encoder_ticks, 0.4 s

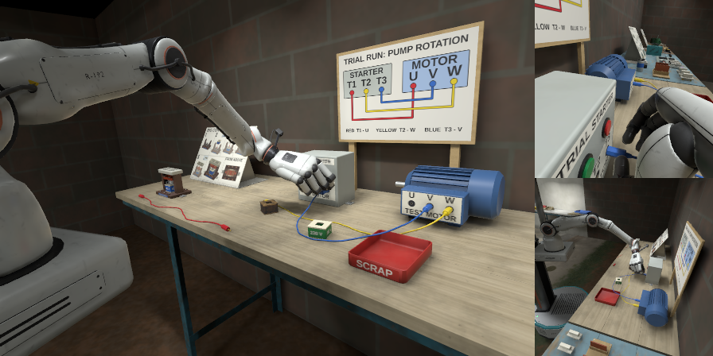R joints 0 70 54 140 -80 -1, 837 -214 838, 41 -36 -83, -42 -89 18, 9, tips 24 45 155, 25 89 156, 8 62 105, -14 57 93, -31 56 81. Torso joints 547. Base. Camera -79 -462 1111, 88 42 -22, 42 -90 -8
2045,2844,2666,3637,1135,2039,9,24,45,155,25,89,156,8,62,105,-14,57,93,-31,56,81,547,0,0,2048

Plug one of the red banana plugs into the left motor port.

2016,2723,2828,3598,1115,1996,9,24,46,154,25,89,156,8,62,105,-14,57,94,-30,56,84,547,0,0,2048
